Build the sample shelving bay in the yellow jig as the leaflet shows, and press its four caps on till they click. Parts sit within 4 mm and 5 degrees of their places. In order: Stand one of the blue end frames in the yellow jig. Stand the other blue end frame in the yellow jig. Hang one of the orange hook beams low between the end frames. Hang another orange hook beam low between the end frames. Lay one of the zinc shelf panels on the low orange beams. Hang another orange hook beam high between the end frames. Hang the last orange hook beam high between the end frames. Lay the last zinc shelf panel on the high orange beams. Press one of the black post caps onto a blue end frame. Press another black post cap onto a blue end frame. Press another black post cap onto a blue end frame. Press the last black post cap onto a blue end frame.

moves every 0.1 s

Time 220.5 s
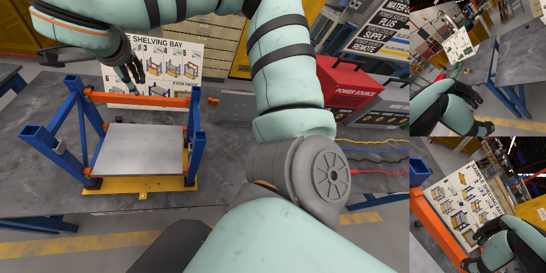C552 R470561337520598506492496600034t513516605i518563605m504562605e531506339 L372564212508599509572500431034t513484604i518438605m503437605e414546129 E451545

hold
hold
R501489501t500499500i500501500m500501500
R502479503
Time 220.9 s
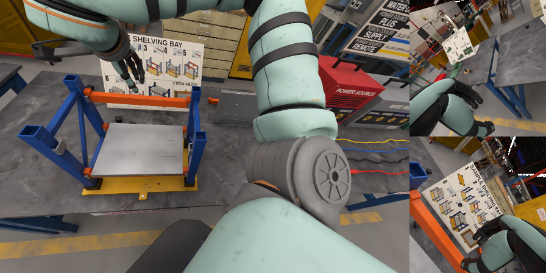C552 R470558337521598506492496600035t513515605i518563605m504563605e532504338 L372563212508599509572500431034t513484604i518438605m503437605e414546129 E451545

R510471510m500501500
R519468519
R527477528
R534491534
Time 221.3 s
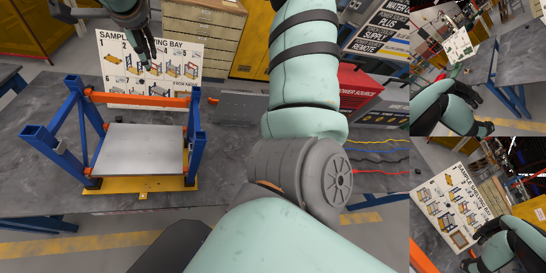C552 R479547347520598506492496600036t513515605i518563605m503563605e543501337 L372564212508599509572500431034t513484604i518438605m503437605e414546129 E451545

R536502535
R536510534
R536514533501500499500
R536516532
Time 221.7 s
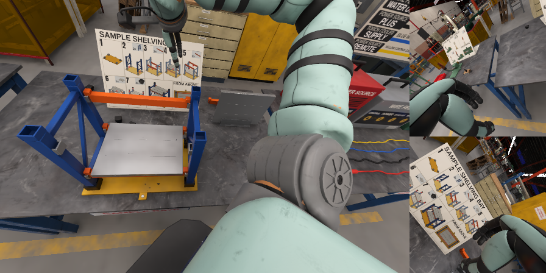C552 R492551360521598506492496600036t513515605i518563605m503563605e561508338 L372563212508599509572500431034t513484604i518438605m503437605e414546129 E451545

R535518531
R534520530
R534521530
R534522529
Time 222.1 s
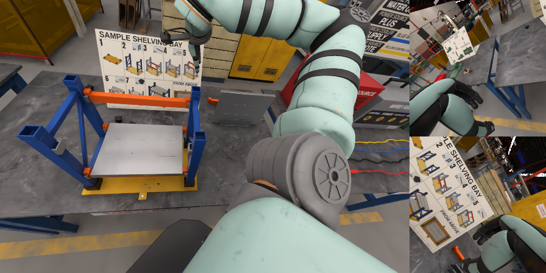C552 R509562375521598506492496600036t513515605i518563605m503563605e575516336 L372563212508599509572500431034t513484604i518438605m503437605e414546129 E451545

R534523529
R533524528500500500500
R533525527499500500500
R533525527499500499500
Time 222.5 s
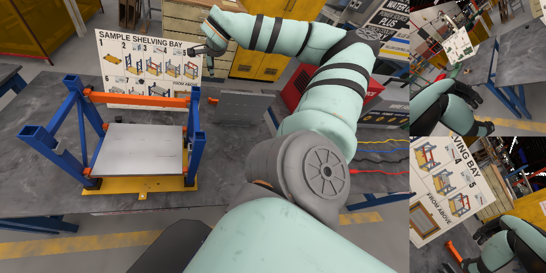C552 R524574388522598504492497600036t513515605i518563605m503563605e584522333 L372563212508599509572500431034t513484604i518438605m503437605e414546129 E451545

R532525527498500499500
R532527526497500499500
R532528526497500498500
R531528526497500497500
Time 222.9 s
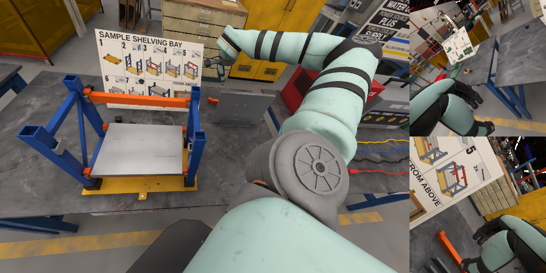C552 R537585398524597500492502600036t513515605i518563605m503563605e587524331 L372563212508599509572500431034t513484604i518438605m503437605e414546129 E451545

R531529525496501497500
R531530524496501497500
R530530524495500497500
R529531523495500497500
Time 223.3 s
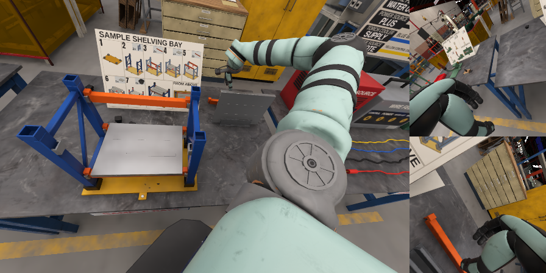C552 R553601410529595491494511599036t513515605i518563605m503563605e583525335 L372563212508599509572500431034t513484604i518438605m503437605e414546129 E451545

R526531521495500497500
R522528517495500497500
R515522511496500497500
R508515505497500498500
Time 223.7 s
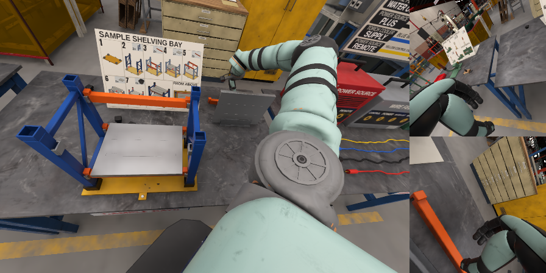C552 R561612416534593484494519598036t513515605i518563605m503563605e574529341 L372563212508599509572500431034t513484604i518438605m503437605e414546129 E451545

R504507501
hold
hold
hold
hold
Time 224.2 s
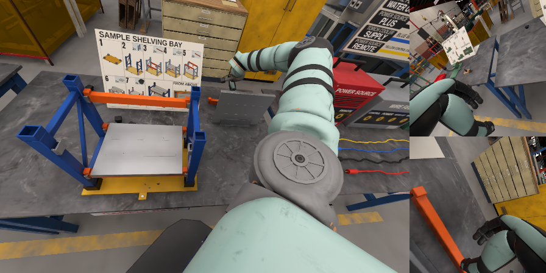C552 R562614417534593483494520598036t513515605i518563605m503563605e573530342 L372563212508599509572500431034t513484604i518438605m503437605e414546129 E451545

hold
R499498499
hold
R499498498
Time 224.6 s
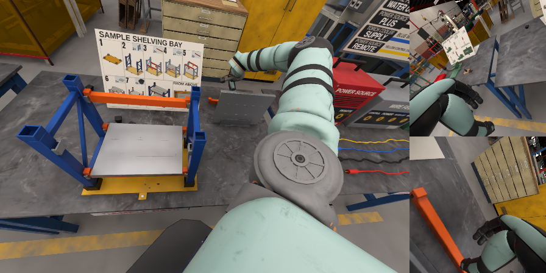C552 R562614417534593483494520598036t513515605i518563605m503563605e573530342 L372563212508599509572500431034t513484604i518438605m503437605e414546129 E451545

hold
hold
hold
R502503499
R503509498
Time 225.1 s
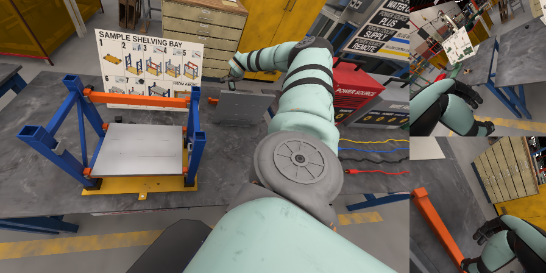C552 R562614417534593483494520598036t513515605i518563605m503563605e573531342 L372563212508599509572500431034t513484604i518438605m503437605e414546129 E451545

R504515497500501500500
R505520496
R506521496
R505519497
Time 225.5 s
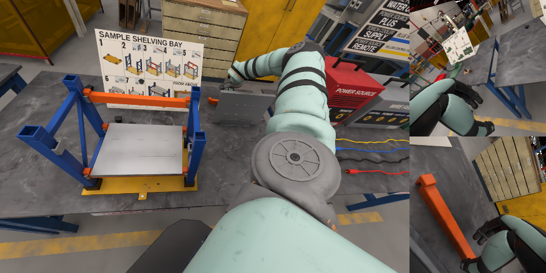C552 R564623415534592483495520598036t513515605i518563605m503563605e571534343 L372563212508599509572500431034t513484604i518438605m503437605e414546129 E451545

R504514497
R502508498
R501503499
hold
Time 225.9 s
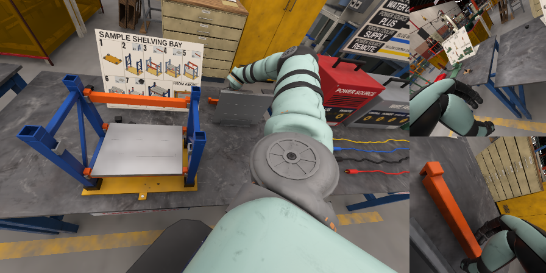C552 R565628415534593483495520598036t513515605i517563605m503563605e570537344 L372563212508599509572500431034t513484604i518438605m503437605e414546129 E451545

hold
Rt500504500i500498501m500497500
Rt500506500i500496501m500495500
Rt500506500i500496500m500495500
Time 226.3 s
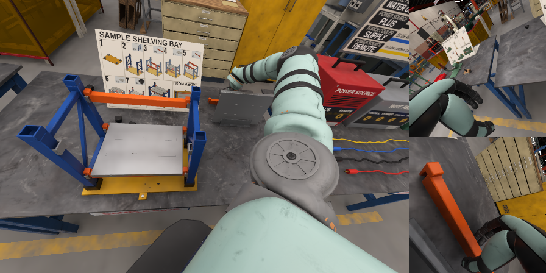C552 R564628415534593483495520598029t513519605i517561606m504560605e570537344 L372564212508599509572500431034t513484604i518438605m503437605e414546129 E451545

R501500498t500505500i501494500m500495500
Rt500505500i501494500m500495500
Rt500505500i500495500m500495500
R501499499t500505500i500494500m500495500
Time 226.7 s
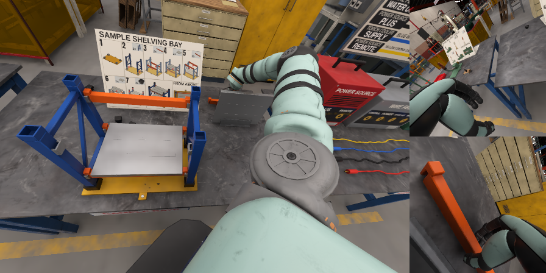C552 R565628415534593483495520598017t513525605i518554605m504554605e570537344 L372563212508599509572500431034t513484604i518438605m503437605e414546129 E451545

Rt500505500i500494500m500495500
Rt500505500i500499500m500494500
Rt500504499i500498499m500499499
Rt500508497i500495498m500499498
Rt501512496i500492498m500497498
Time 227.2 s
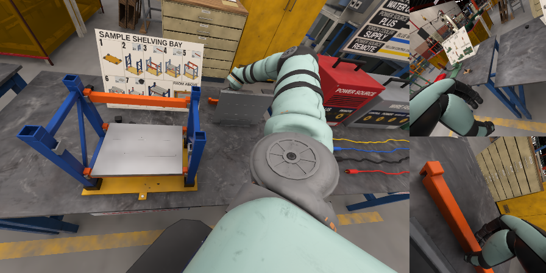C552 R565628415534593483495520598013t513526605i518552605m503552605e570537344 L372563212508599509572500431034t513484604i518438605m503437605e414546129 E451545

Rt500509497i500494498m500497499
hold
hold
R500494499
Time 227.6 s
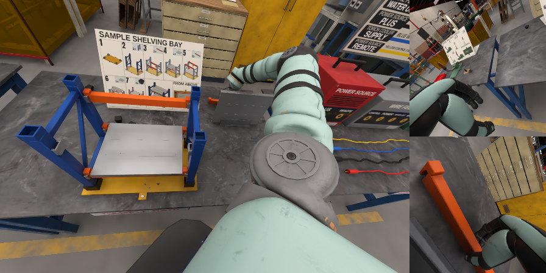C552 R565628415534593483495520598012t513527605i518552605m503552605e570537344 L372563212508599509572500431034t513484604i518438605m503437605e414546129 E451545

R500488499
R500482499
R500479498499499500500
R500482498
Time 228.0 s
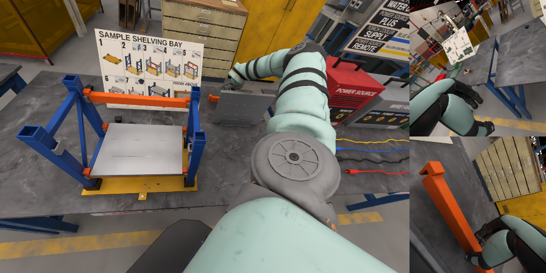C552 R565622415534592482495521598012t513527604i518552605m503552605e572533342 L372563212508599509572500431034t513484604i518438605m503437605e414546128 E451545

R500487499500500500500t501510497i499493498m500496498
Rt501511496i499492497
Rt501512496
hold
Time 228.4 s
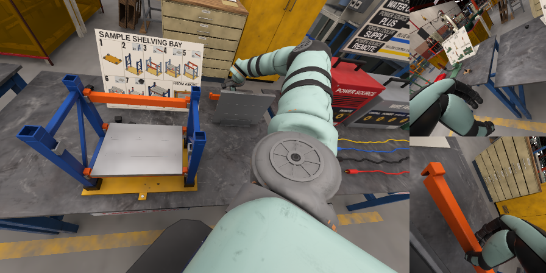C552 R565619415534592482495521598012t513528604i518552605m503552605e573532342 L372563212508599509572500431034t513484604i518438605m503437605e414546129 E451545

R500497499
hold
hold
R499488498
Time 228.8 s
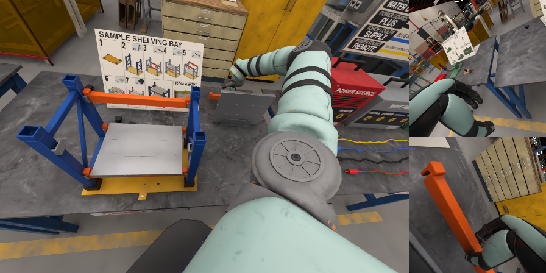C552 R565619415534592482495521598012t513528604i518552605m503552605e573532342 L372563212508599509572500431034t513484604i518438605m503437605e414546129 E451545

R497477497501499500500
R492465492501497500500
R486457487500495500500
R481455483500495500500
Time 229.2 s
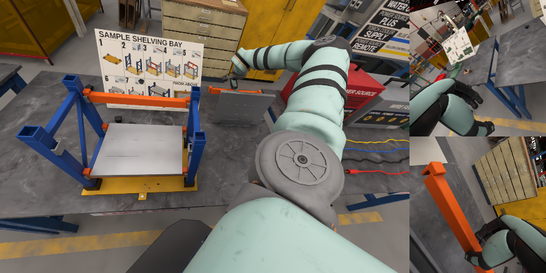C552 R561606412535593485490520598012t513528604i518552605m503552605e580527337 L372563212508599509572500431034t513484604i518438605m503437605e414546128 E451545

R477457479501495500500
R473460476501495501500
R472463474500495501500
R471466472500495500500
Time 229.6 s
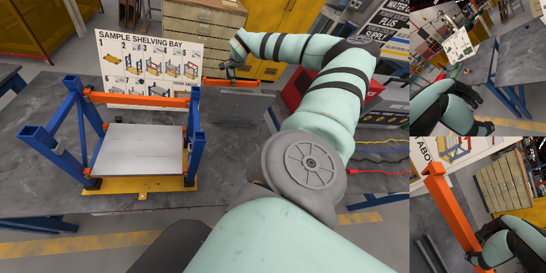C552 R550589403535593490483517597012t513528604i518552605m503552605e587524331 L372563212508599509572500431034t513484604i518438605m503437605e413546129 E451545

R470468471500495500500
R469469470500495501500
R469471468500496501500
R468473467500496500500
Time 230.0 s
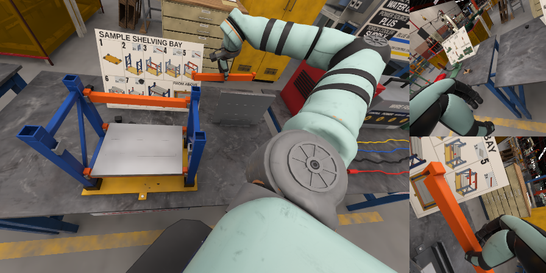C552 R536576390535594494475516596012t513528604i518552605m503552605e589523329 L372563212508599509572500431034t513484604i518438605m503437605e414546129 E451545

R468474467500495500500
R468475466500495501500
R468476465500496501500
R468477464500496500500
